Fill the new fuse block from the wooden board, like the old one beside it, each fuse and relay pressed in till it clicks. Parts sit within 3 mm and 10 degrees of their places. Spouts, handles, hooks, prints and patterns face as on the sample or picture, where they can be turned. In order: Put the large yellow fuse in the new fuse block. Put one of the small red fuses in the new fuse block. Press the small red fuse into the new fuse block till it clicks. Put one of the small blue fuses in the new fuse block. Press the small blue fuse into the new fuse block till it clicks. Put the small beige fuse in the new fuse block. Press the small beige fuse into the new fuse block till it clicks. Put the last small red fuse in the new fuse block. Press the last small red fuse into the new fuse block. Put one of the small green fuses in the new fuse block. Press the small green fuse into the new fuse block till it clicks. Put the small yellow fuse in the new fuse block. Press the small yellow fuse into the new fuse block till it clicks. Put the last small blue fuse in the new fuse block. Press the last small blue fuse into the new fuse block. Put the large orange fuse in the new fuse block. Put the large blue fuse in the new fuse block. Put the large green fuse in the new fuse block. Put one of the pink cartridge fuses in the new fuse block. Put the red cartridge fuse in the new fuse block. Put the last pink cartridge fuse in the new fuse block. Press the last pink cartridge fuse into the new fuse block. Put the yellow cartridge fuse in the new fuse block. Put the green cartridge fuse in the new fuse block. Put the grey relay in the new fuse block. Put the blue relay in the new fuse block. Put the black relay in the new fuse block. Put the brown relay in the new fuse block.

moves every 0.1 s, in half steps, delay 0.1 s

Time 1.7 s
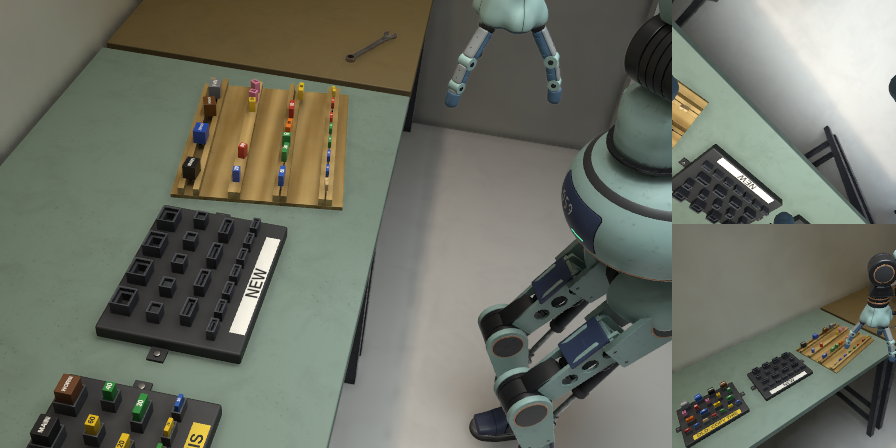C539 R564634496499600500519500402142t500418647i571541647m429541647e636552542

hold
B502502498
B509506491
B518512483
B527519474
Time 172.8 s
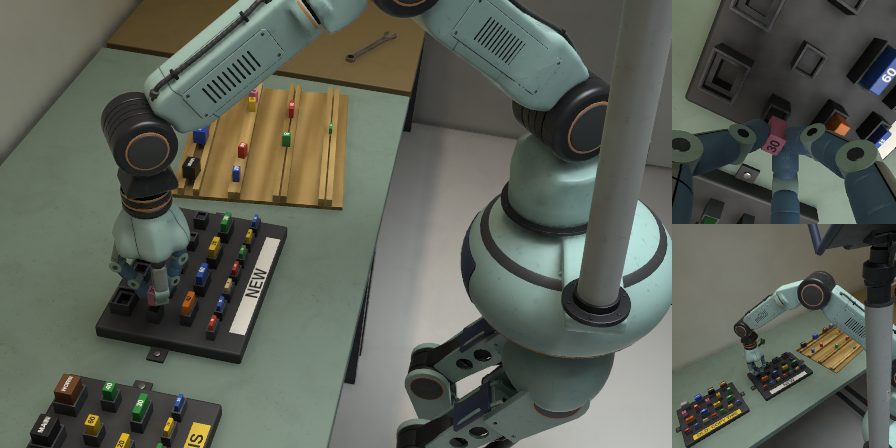C539 R456692442501600499599499483004t500481645i506503646m497503645e524587476

R501502501500500500500
hold
hold
R499504501497502500500
R499510501494504500500
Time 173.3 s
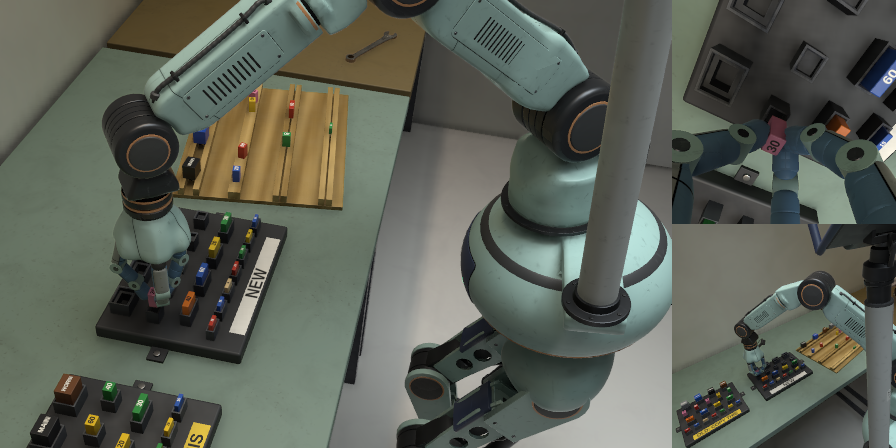C539 R456692442501600499599499483004t500481645i506503646m497503645e524587476

R499512501
R500512500
R500514500
R500518500
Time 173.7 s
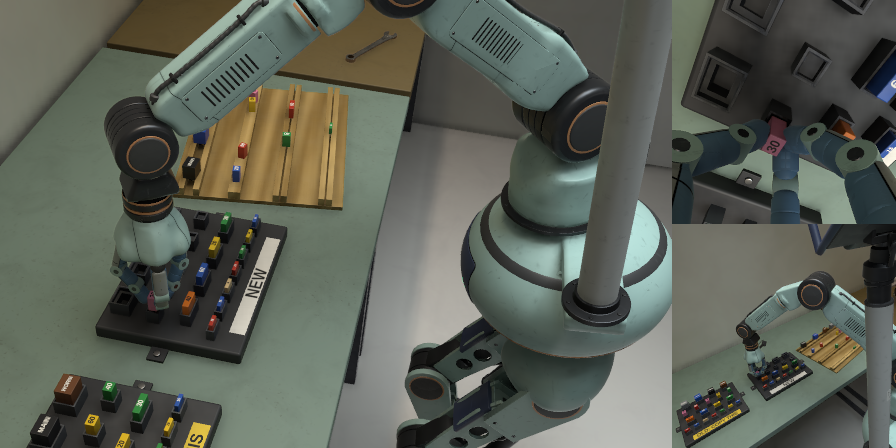C539 R456694442501600496598499482004t500481645i506503646m497503645e524588477

R500522500
R500526500
R500526500
R500520500
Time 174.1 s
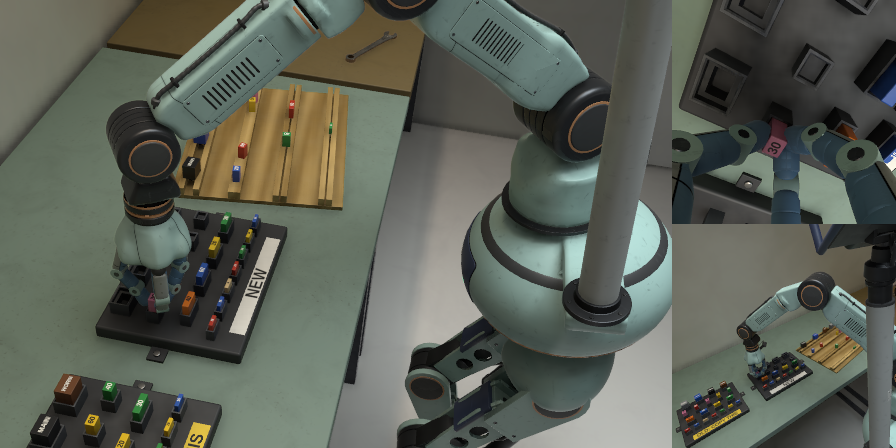C539 R456696442500600496598499482004t500482645i506503646m497504645e523588477

R501512501
R501504501
R501500501
R500498500
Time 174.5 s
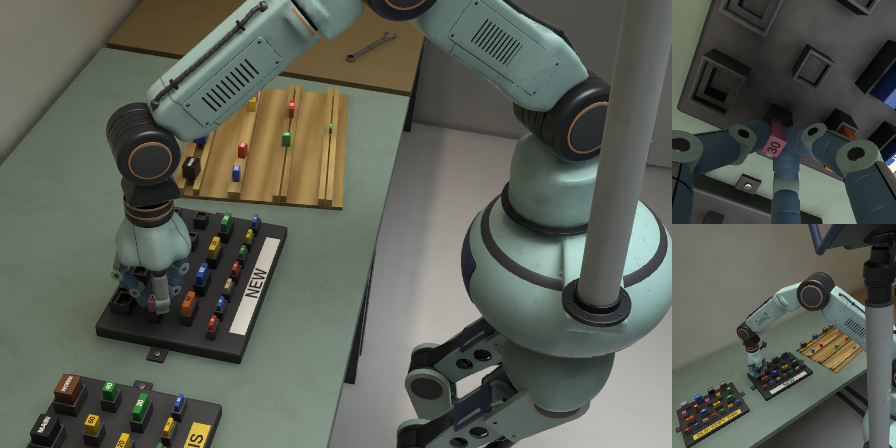C539 R456696442500600496598499482004t500482645i506503646m497503645e523588477

hold
hold
Rt500493499i497499496m500498497
Rt500485499i506504501m491503502
R500498500t500486498
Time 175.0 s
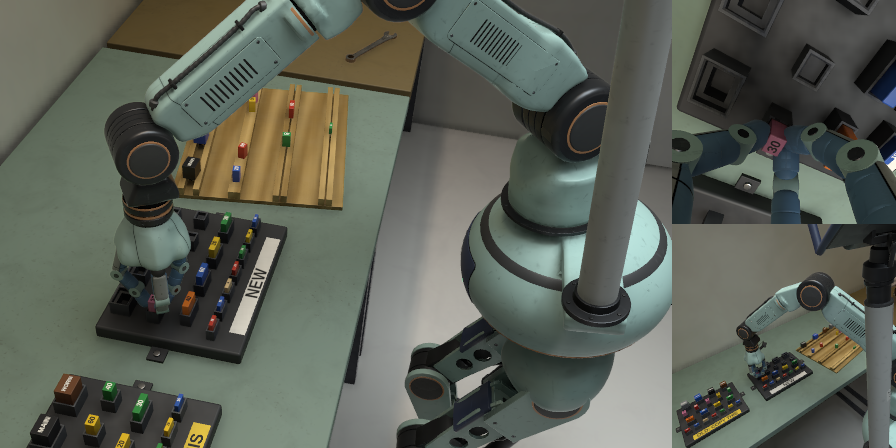C539 R456696442501600496598498482005t500481645i507503646m497503645e523588477

Rt500488500i504503501
Rt500500501m496502501
Rt500504502
Rt500505502m500501500
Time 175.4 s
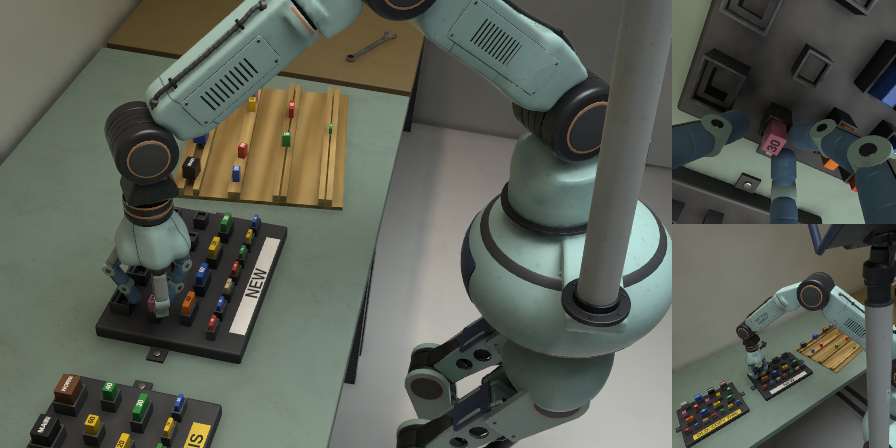C539 R456696442501600496598498482024t500466644i511506647m489506647e523588477

Rt500503502
hold
hold
hold
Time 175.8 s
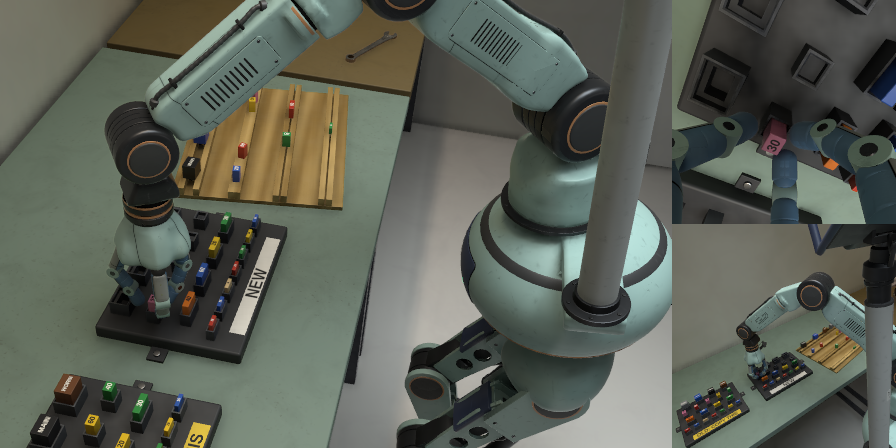C539 R456696442501600496598499482021t500472647i512506647m488507647e523588477

hold
R500494500
R501484501
R502462504500502500500
R503444511500510500500
R507446539501532499500
